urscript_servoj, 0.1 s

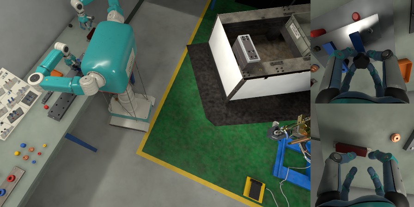R joints 61 87 -56 126 96 -86 9, 356 -351 140, -1 0 -100, 71 70 -1, 40, tips 0 -27 123, 27 0 123, 0 27 123, -26 0 123. L joints 86 28 -77 110 -93 86 -158, 342 20 97, 0 -1 -100, -24 97 -1, 34, tips 0 22 122, 23 0 123, 0 -25 123, -23 0 123. Torso joints 458. Base. Camera -459 717 1298, 9 -39 -92, -98 -20 -1
servoj([1.0663, 1.5214, -0.9812, 2.2077, 1.6681, -1.5091, 0.1631]) # right
rq_move(175) # right
set_thumb([0.000, -0.027, 0.123]) # right
set_index([0.027, 0.000, 0.123]) # right
set_middle([0.000, 0.027, 0.123]) # right
set_ring([-0.026, 0.000, 0.123]) # right
servoj([1.5042, 0.4859, -1.3424, 1.9145, -1.6241, 1.4958, -2.7508]) # left
rq_move(187) # left
set_thumb([0.000, 0.022, 0.122]) # left
set_index([0.023, 0.000, 0.123]) # left
set_middle([0.000, -0.025, 0.123]) # left
set_ring([-0.023, 0.000, 0.123]) # left
set_torso([0.458])
set_base([0.000, 0.000, 0.0000])

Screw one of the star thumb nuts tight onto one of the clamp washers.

rq_move(174) # right
set_thumb([0.000, -0.026, 0.123]) # right
set_index([0.026, 0.000, 0.123]) # right
set_middle([0.000, 0.026, 0.123]) # right
servoj([1.4972, 0.4865, -1.3346, 1.9150, -1.6284, 1.5021, -2.3547]) # left
rq_move(173) # left
set_thumb([0.000, 0.027, 0.123]) # left
set_index([0.027, 0.000, 0.123]) # left
set_middle([0.000, -0.028, 0.123]) # left
set_ring([-0.028, 0.000, 0.123]) # left
